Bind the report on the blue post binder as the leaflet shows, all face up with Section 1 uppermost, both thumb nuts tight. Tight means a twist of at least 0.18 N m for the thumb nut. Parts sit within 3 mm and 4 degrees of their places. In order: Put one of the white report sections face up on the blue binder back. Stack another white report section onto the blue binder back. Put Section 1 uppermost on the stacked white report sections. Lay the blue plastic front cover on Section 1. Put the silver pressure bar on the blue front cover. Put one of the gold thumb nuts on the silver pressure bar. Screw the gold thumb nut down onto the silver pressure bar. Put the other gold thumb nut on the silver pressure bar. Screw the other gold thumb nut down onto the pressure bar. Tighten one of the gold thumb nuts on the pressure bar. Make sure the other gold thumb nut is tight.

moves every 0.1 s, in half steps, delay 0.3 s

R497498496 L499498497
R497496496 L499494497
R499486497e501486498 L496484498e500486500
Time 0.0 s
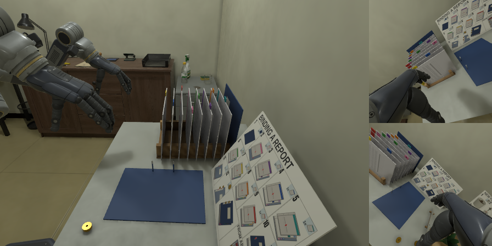C529 R441562354500600500599500516096t515488623i521606624m504606625r487607622l472604602e365558377 L429575446500600500401500484096t515512623i521394624m504394625r487393622l472396602e351573474

R498470499e500472500 L496470498e498472499
R496458498e500460500 L497458496e500460500
R497450496e504454500 L497450496e504454500
R499448497e504452500 L499448497e506452501
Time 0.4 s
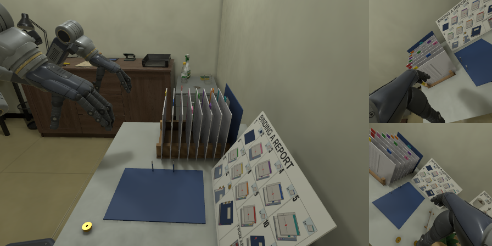C529 R441559354500600500599500516096t515488623i521606624m504606625r487607622l472604602e365557377 L429573446500600500401500484096t515512623i521394624m504394625r487393622l472396602e351571474

R499456497e503458499 L499454497e504456500
R499460497e501462498 L499458497e501460498
R497456496e501458498 L496456498e501460498
R497456496e500458500 L496458498e500460500
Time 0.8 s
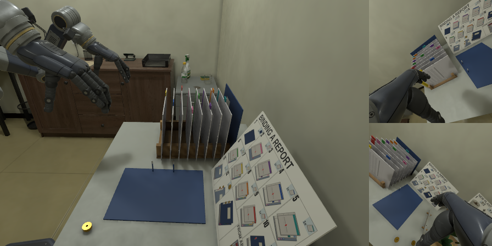C529 R441547354500600500599500516096t515488623i521606624m504606625r487607622l472604602e366545377 L429561446500600500401500484096t515512623i521394624m504394625r487393622l472396602e352559474

R496460498e500462500 L497460496e500462500
R498462499e500462500 L499460497e500460500
R499460497e500460500 L499458497e500458500
R497458496e503458499 L499456497e501458498
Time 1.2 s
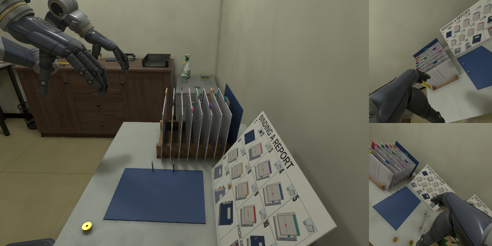C529 R441539354500600500599500516096t515488623i521606624m504606625r487607622l472604602e366537377 L429553446500600500401500484096t515512623i521394624m504394625r487393622l472396602e352552474

R497462496e500462500 L497462496e499462497
R497474496e496470498 L497474496e495470497
R496488498 L496486498
hold
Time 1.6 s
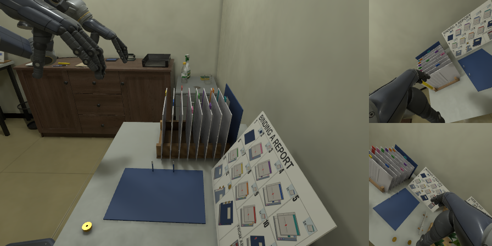C529 R441530354500600500599500516096t515488623i521606624m504606625r487607622l472604602e366528377 L429544446500600500401500484096t515512623i521394624m504394625r487393622l472396602e352543474

R499498497
hold
hold
hold
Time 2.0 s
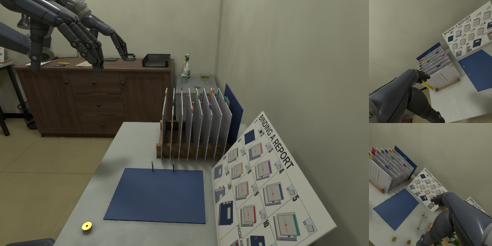C529 R441528355500600500599500516096t515488623i521606624m504606625r487607622l472604602e365525377 L429542446500600500401500484096t515512623i521394624m504394625r487393622l472396602e351539474

B503503501
B509509503
L502500501 B517517505
B525525507
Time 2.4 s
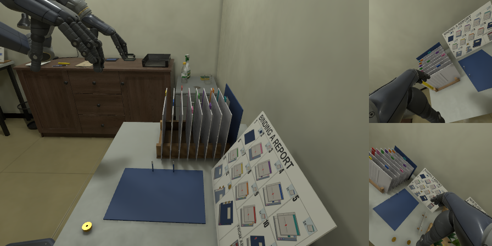C529 R441528354500600500599500516096t515488623i521606624m504606625r487607622l472604602e365525377 L429542446500600500401500484096t515512623i521394624m504394625r487393622l472396602e351539474

B531532510
B536537512
B540541512
B543544513
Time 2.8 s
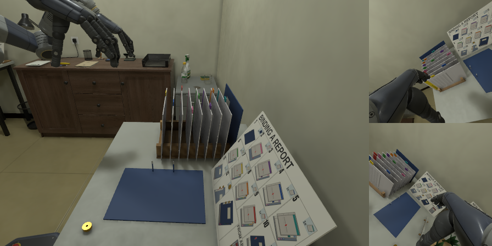C529 R448528366500600500598500518096t515488623i521606624m504606625r487607622l472604602e371525386 L434541457500600500402500482096t515512623i521394624m504394625r487393622l472396602e355539482

B545546514
B545546514
B544545514
B542543513
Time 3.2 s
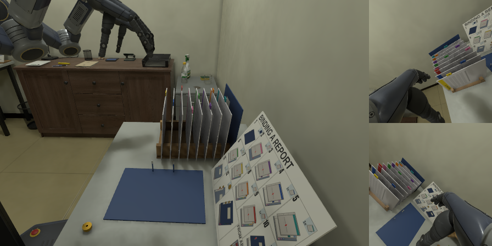C529 R463528394500600500598500522096t515488623i521606624m504606625r487607622l472604602e384525409 L445542484500600500402500478096t515512623i521394624m504394625r487393622l472396602e365539504

B539539512
B534534511
B528529509
B522522506
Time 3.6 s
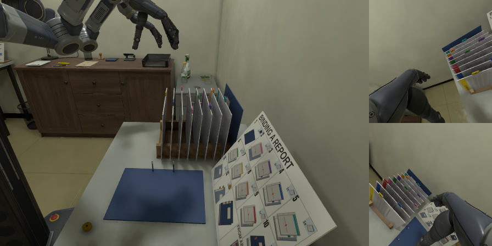C529 R477528424500600500597500526096t515488623i521606624m504606625r487607622l472604602e397525435 L456542513500600500403500474096t515512623i521394624m504394625r487393622l472396602e374539530

B515514504
B507507503
hold
hold
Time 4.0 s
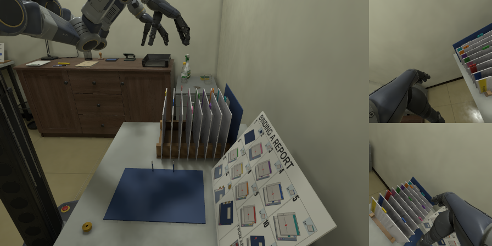C529 R485528442500600499596500528096t515488623i521606624m504606625r487607622l472604602e407524455 L462542531500600499404500472096t515512623i521394624m504394625r487393622l472396602e381539548

hold
hold
hold
hold
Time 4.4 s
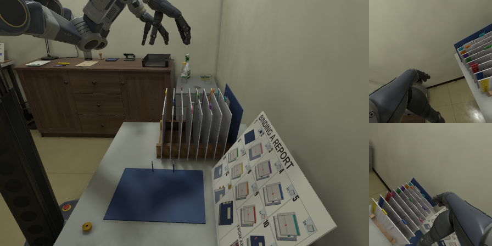C529 R485527442500600500596500529096t515488623i521606624m504606625r487607622l472604602e407524455 L461541531500600500404500472096t515512623i521394624m504394625r487393622l472396602e381539549

hold
hold
hold
hold
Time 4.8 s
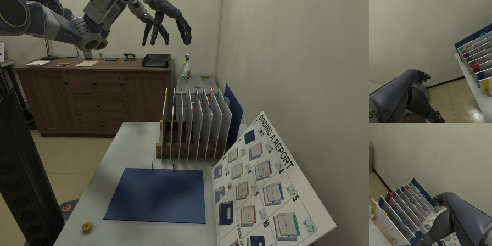C529 R485528443500600500596500529096t515488623i521606624m504606625r487607622l472604602e407525455 L462542532500600500404500471096t515512623i521394624m504394625r487393622l472396602e381539549

R501498498
R506492497502502496500
R513482493502506492500e515506494
R519472490505508487500e524512490
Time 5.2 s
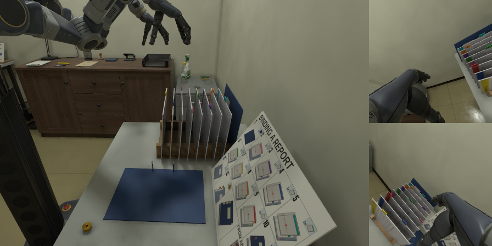C529 R485528442500600500596500529096t515488623i521606624m504606625r487607622l472604602e407525455 L461541531500600500404500471096t515512623i521394624m504394625r487393622l472396602e381539549

R527462488507510483500e529512489
R534450487509512480500e535512485
R539442487510514474500e541516479
R541434488511514472500e548520474
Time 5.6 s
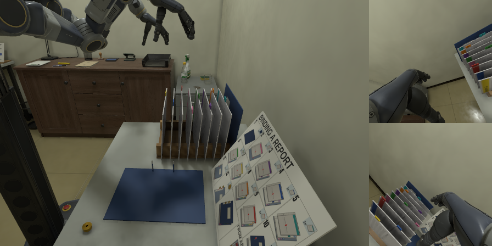C529 R490522441509600503597491523096t515488623i521606624m504606625r487607622l472604602e412526454 L461542531500600500404500471096t515512623i521394624m504394625r487393622l472396602e381539549

R538430489512514470500e554522468
R536426492514512466500e555524462
R533426498514510466500e556526455
R528428504511508467500e558526447
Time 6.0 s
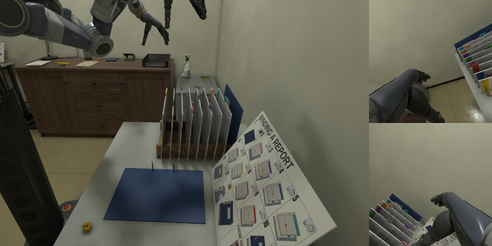C529 R500507440530595508594469511096t515488623i521606624m504606625r487607622l472604602e422530448 L462542531500600500404500471096t515512623i521394624m504394625r487393622l472396602e381539549

R523436512511504467500e557528442
R521450520512498470500e553528436
R516466529509494475500e553528428
R513482534508492481500e548526424
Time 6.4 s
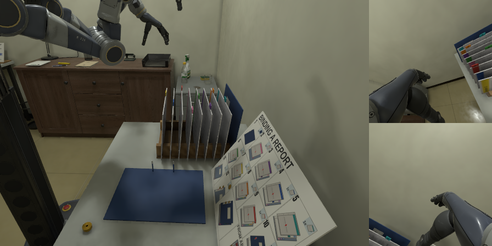C529 R507493441551585513585448502096t515488623i521606624m504606625r487607622l472604602e432534440 L462541531500600500404500471096t515512623i521394624m504394625r487393622l472396602e381539549

R510504540508490486500e541526420
R509526542507488492500e534526416
R509548542507486499500e528524415
R508566539506486506500e523522417
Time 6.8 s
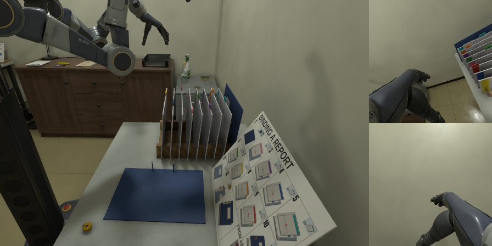C529 R512486449564574520575434502096t515488623i521606624m504606625r487607622l472604602e443540425 L462541531500600500404500471096t515512623i521394624m504394625r487393622l472396602e381539549

R505584532507488513500e515522419
R503598524506488519500e509520421
R499606518505490523500e504518422
R497612510506494526500e498514428
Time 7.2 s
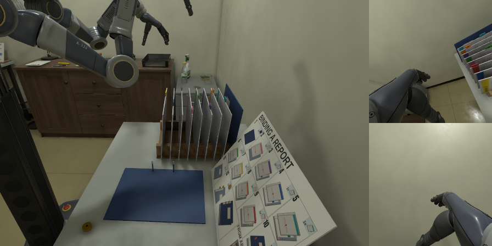C529 R514499459561574529575435506096t515488623i521606624m504606625r487607622l472604602e450545406 L462542531500600500404500471096t515512623i521394624m504394625r487393622l472396602e381539549

R494612503507496529500e494514435
R489610496509496530500e491514441
R484604491507500529500e490512447
R483594489505502528500e490508456
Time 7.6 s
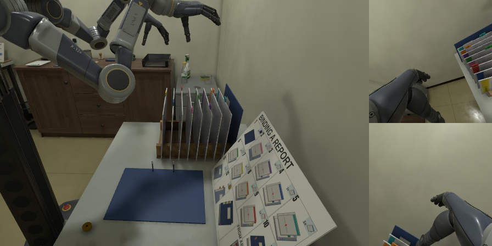C529 R514524463545582535586449508096t515488623i521606624m504606625r487607622l472604602e450549389 L462541531500600500404500471096t515512623i521394624m504394625r487393622l472396602e381539549

R483582486506502526500e490506460
R483570486505502523500e490506467
R483556489504502518500e493504476
R487542491504504514500e495502484
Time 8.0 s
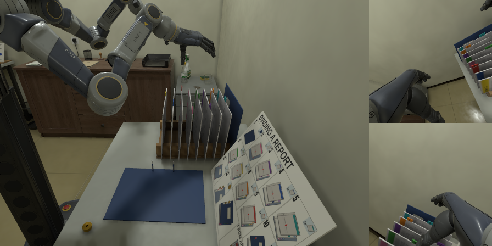C529 R510547462526588540595469506096t515488623i521606624m504606625r487607622l472604602e448552378 L462541531500600500404500471096t515512623i521394624m504394625r487393622l472396602e381539549

R490528492501502510500e497500489
R494512494500500504500e500498496
hold
R498498499
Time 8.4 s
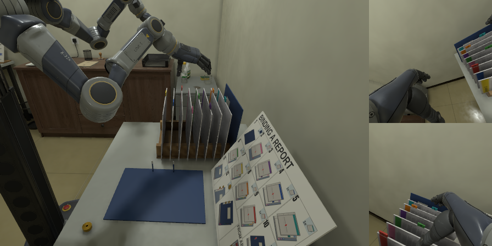C529 R506559460516589543598481503096t515488623i521606624m504606625r487607622l472604602e446554371 L462542531500600500404500471096t515512623i521394624m504394625r487393622l472396602e381539549

R498498499500500500500
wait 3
R496498498
R495496497
hold
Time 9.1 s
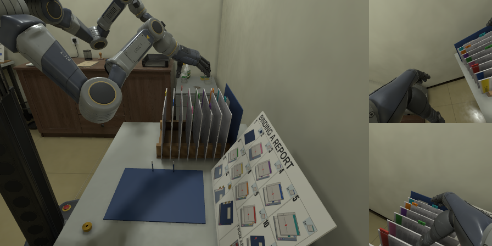C529 R506560460515589543598483503096t515488623i521606624m504606625r487607622l472604602e446553371 L462542531500600500404500471096t515512623i521394624m504394625r487393622l472396602e381539549

hold
R499520497t500502501i500498501m500498500r500498500l500498501 L497514480498500499500t500498501i500502501m500502500r500503500l500502501
R499544497t500510501i500490501m500489500r500489500l500492504 L495530459496500500500t500496501i500505501m500505500r500505500l500503502
R499564497t500511501i500489501m500488500r500488500l500492504 L493546437493498501500m500505500r500505500
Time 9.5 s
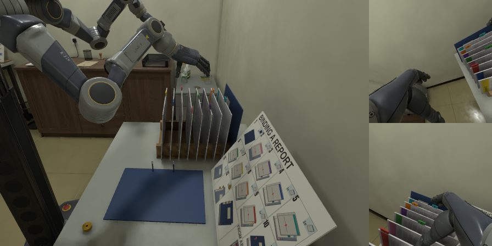C529 R506559459515589543598483503096t515488623i521606624m504606625r487607622l472604602e446554370 L462542531500600500404500471096t515512623i521394624m504394625r487393622l472396602e381539549

R498572499t500513500i500488500m500488500r500489500e471528495 L492556423491498500500t500493501i500506500m500505500r500505500
R496562498t500512500i500489500m500488500r500488500l501494503e475520496 L493562417492498498500t500494500i500505500m500505500r500505500l500503502
R497544496t500513500i500489500m500488500r500488500l501487503 L494562415492498498500t500495500i500505500m500505500r500505500l500504502
R498522499t500514500i500489500m500488500r500488500l500482502 L492564414489498499500t500496500i500505500m500505500r500505500
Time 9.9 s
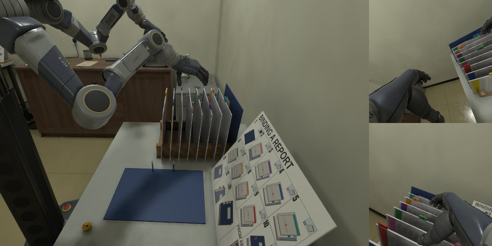C529 R506570460514589542598483503081t515498624i521595626m504595625r488595622l472597606e441558370 L461550521500600496404498471094t515508624i521400625m504399625r488399622l472398604e381544546

R498506499t500512500i500489500m500488500r500488500l500486501 L491564416489498499500t500495500i500505500m500505500r500505500l500502501e493542462
Rt500510500i500488500m500488500r500488500l500489500 L491564416491500500500t500495500i500505500m500505500r500505500l500502501
Rt500509500i500488500m500488500r500488500l500489500 L491564416491500500500t500495500i500505500m500505500r500505500l501502501
Rt500509500i500487500m500488500r500488500l500489500 L491564416489498499500t500495500i500505500m500505500r500505500l501503501
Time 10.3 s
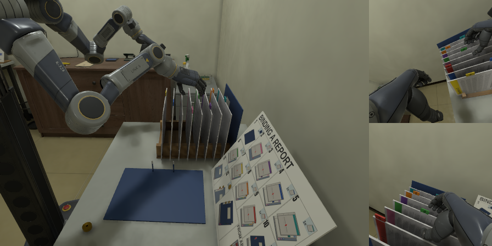C529 R506579459515589543598483503050t515515624i521580626m504580625r488580622l473580609e437562369 L460564502501599488405497469080t515501624i521407625m504405625r488405622l472402606e380556537

Rt500510500i500494500m500495500r500495500l500495500 L491564416489498499500t500495500i500505500m500505500r500505500l500504502e488536455
Rt500504500i500495500m500495500r500495500l500496500 L491564416489498499500t500496500i500505500m500505500r500505500e489530458
Rt500504500 L493564417489498499500t500496500i500505500m500505500r500505500l500507502
Rt501507498i500493498m500496499 L492564418491498500500t500496500i500505500m500505500r500505500l500508501
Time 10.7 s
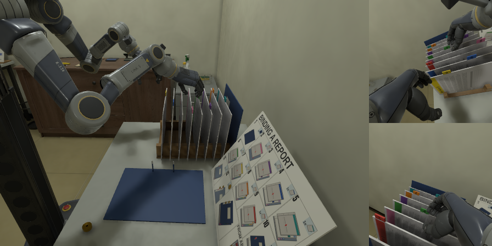C529 R506579459515589543598483503023t515527625i521564626m504565626r488565622l472566610e437562369 L458579483502598481405495468067t515494624i521414625m504412625r488412621l473406607e378565527

Rt500502500i500499500m500499500 L490564417491498500500t500496500i500505500m500505500r500505500
Ri500501500 L491564416490498497500t500496500i500505500m500505500r500505500l500504500e489520458
L491564416490498497500t500496500i500505500m500505500r500505500l500505500e493516462
L490564417489498499500t500496500i500505500m500505500r500505500l500505500e500512463
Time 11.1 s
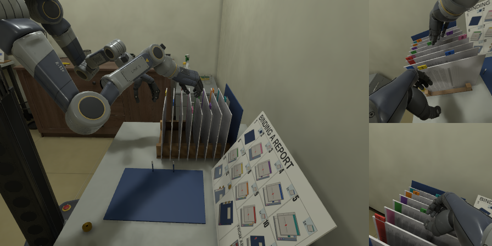C529 R506579459515589543598483503011t516534624i521559625m504561625r488562622l472564609e437562369 L457593464502596474406493467056t515489624i521420625m504418625r488418622l472415609e375572517

L492564418489498499500t500496500i500505500m500505500r500505500l500505500
L495564426492498498500t500496500i500505500m500505500r500505500l500505500
L493566437492498498500t500496500i500505500m500505500r500505500l500505500
L493564458494498499500t500496500i500505500m500505500r500505500l500505500
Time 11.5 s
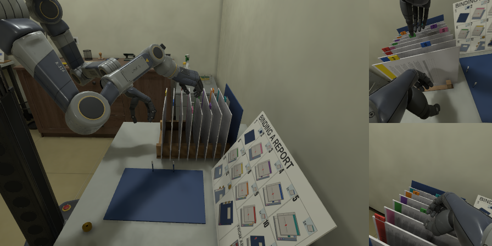C529 R506579459515589543598483503014t515532625i521561625m504561626r488562622l472564609e437562369 L455608445503594466406491467044t515485624i521426625m504424625r488425622l472420609e373576508

L496560477496498500500t500495500i500505500m500505500r500505500l500505500e500502491
L498554492t500495500i500505500m500505500r500505500l500505500e499500497
L498544499498500499500t500495500i500505500m500505500r500505500l500505500e496502498
L498524499498500499500t499495500i500505500m500505500r500505500l500505500e496502498
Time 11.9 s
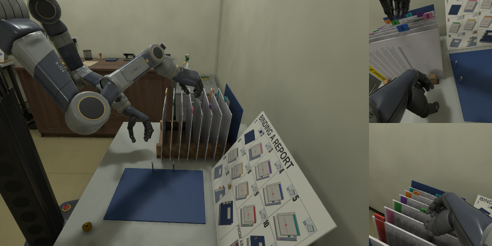C529 R506579459515589543598483503014t515532625i521561625m504561626r488562622l472564609e437562369 L454624432504592462406490466032t515479624i521434625m504432625r488432622l472428609e374577502

Lt499495500i500505500m500505500r500505500l501505500
Lt500495500i500505500m500505500r500505500l501505500
L499498502t500495500i500505500m500505500r500505500l500505500
Lt500495500i500506500m500505500r500505500l500505500
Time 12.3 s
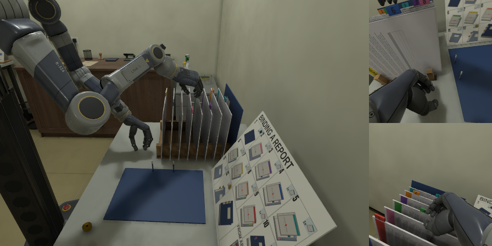C529 R506579459515589543598483503014t515532625i521561625m504561626r488562622l472564609e437562369 L454631432504592461406490466019t515473625i521440625m504438625r488438622l472434609e373578501

Lt500495500i500506500m500505500r500505500l500505500
Lt500495500i500505500m500505500r500505500l500505500
R498498504 L497498501t500495500m500505500r500504500l500505500
Lt500494500r500503500l500505500
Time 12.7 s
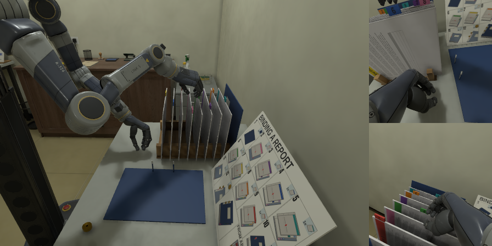C529 R506579459515589543598483503014t515532625i521561625m504561626r488562622l472564609e437562369 L454631432504592461406490466008t515467625i521446626m504444625r488444622l472440609e373578501

L497498501t500494500
Lt500497500
Lt501490497i500505498m500503499
Lt502482493i499510496m500505498
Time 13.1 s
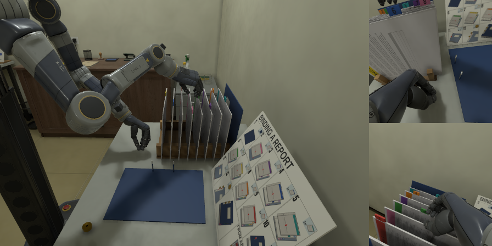C529 R506579460515589543598483503014t515532625i521561625m504561626r488562622l472564609e437561370 L454630432504592461407490466000t515461625i521449626m504449626r488449622l472446609e373578501

Lt502479490i499512494m500506497
Lt502486494i499509496m500503498
Lt501493497i500506498m500501499
Lt500500499i500502499m500499500
R496506498
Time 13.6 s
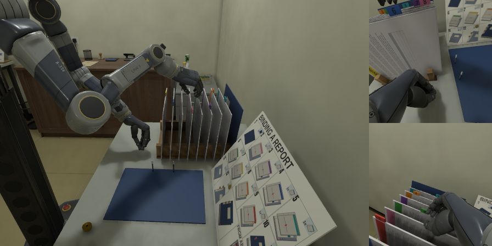C529 R506579460515589543598483503014t515532625i521561625m504561626r488562622l472564609e437562370 L454630432504592461406490466000t514456624i521449626m504451625r488449622l472447609e373578501

R496522500 Lt500499499
R496532500 Lm500501500
R496534500
R494530499t500502500m500499500r500496500l500496500
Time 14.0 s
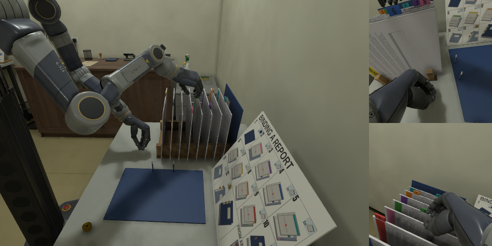C529 R506580459514589543598483503014t515532625i521561625m504561626r488562622l472564609e437562370 L454630432504592461406490466000t514458623i522449625m504450625r488449622l472447609e373578501

R491520500t501510497i500495499m500497499
R491514500t500502500i500499500m500499500
R491512500t500510497i500495499m500497499
R491510500t499498501i500499500m500498500e497500496 Lt501497500
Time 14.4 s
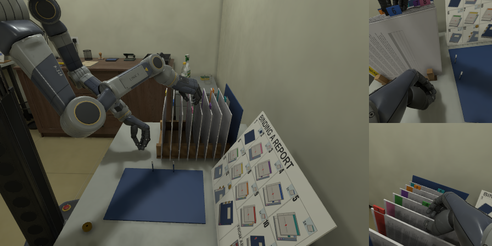C529 R505587459514589543598483503012t515533624i521561625m504561626r488559622l472561610e433565370 L454630432504592461406490466000t514459623i522449625m504451625r488449622l472447609e373578501

Rt500504499i500497499m500498499 Li499503500
Rt501511496i499493498m500497499r500496500l500496500
Rt502520491i499489496m500494498r500498500l500499500 Li499504499
R497498501t502519491i499488495r500496500l500496500
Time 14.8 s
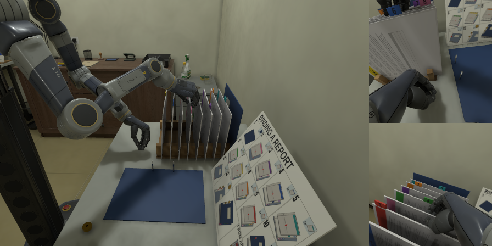C529 R504590459515589543598483503003t515539623i521557625m504557625r488558622l472560609e431566370 L454630432504592461406490466000t515458624i522449625m504451625r488449622l472447609e373577501

Rt502518492i500487495m500494498
Rt502518492r501495498
Rt502519492i499486495r501495498l501498500
Rt502520491m501494497
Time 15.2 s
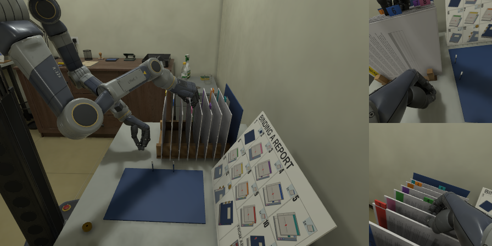C529 R504590459515589543598483503000t515543622i520556625m504555624r487555622l472556610e431566369 L454630432504592461406490466000t515459624i521449626m504451625r488449622l472447609e373577501

Rr500497499 Li500503499
Rl500498499
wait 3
R497496501
R500478500499498502500
R503454499499496506500
R505434498499490511500
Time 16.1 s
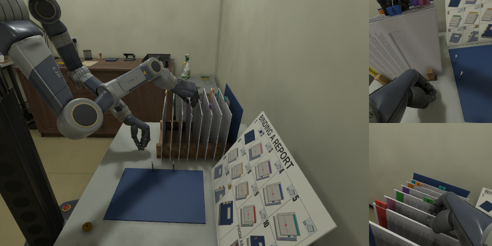C529 R503590459514589543598483503000t515542623i520555625m504555624r487553622l472554609e431566369 L454630432504592461406490466000t515459624i522449626m504451625r488449622l472447609e373577501

R507422499499484515500
R508416493498480517500e561438488
R507418479498480517500e551438482
R506440444498486512500e519464465
